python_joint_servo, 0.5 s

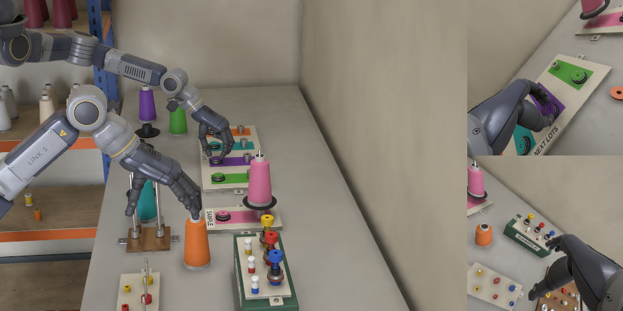R joints 74 65 -52 100 61 -92 7, 478 -405 1087, 0 0 -100, 100 -1 0, 96, tips 15 -12 123, 21 106 124, 4 106 125, -13 107 122, -28 104 102. L joints 56 73 -100 71 78 -36 -2, 609 289 883, 4 -1 -100, -94 34 -4, 25, tips 15 -27 124, 24 -67 125, 6 -67 125, -10 -42 57, -22 -41 51. Torso joints 621. Base. Camera 530 -1515 1693, 6 91 -41, 100 -8 -1
right.servo_j([1.297, 1.132, -0.909, 1.745, 1.056, -1.601, 0.122])
right.gripper.move(0.096)
right.move_thumb(0.015, -0.012, 0.123)
right.move_index(0.021, 0.106, 0.124)
right.move_middle(0.004, 0.106, 0.125)
right.move_ring(-0.013, 0.107, 0.122)
right.move_little(-0.028, 0.104, 0.102)
left.servo_j([0.970, 1.275, -1.747, 1.245, 1.357, -0.624, -0.031])
left.gripper.move(0.025)
left.move_thumb(0.015, -0.027, 0.124)
left.move_index(0.024, -0.067, 0.125)
left.move_middle(0.006, -0.067, 0.125)
left.move_ring(-0.010, -0.042, 0.057)
left.move_little(-0.022, -0.041, 0.051)
torso.move(0.621)
base.move(0.000, 0.000, 0.000)

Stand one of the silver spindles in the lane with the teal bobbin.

right.servo_j([1.297, 1.133, -0.909, 1.745, 1.057, -1.601, 0.122])
left.servo_j([0.941, 1.334, -1.718, 1.353, 1.455, -0.716, 0.001])
left.gripper.move(0.029)
left.move_thumb(0.016, -0.025, 0.124)
left.move_index(0.024, -0.069, 0.125)
left.move_middle(0.006, -0.069, 0.126)
left.move_ring(-0.010, -0.040, 0.063)
left.move_little(-0.022, -0.040, 0.057)
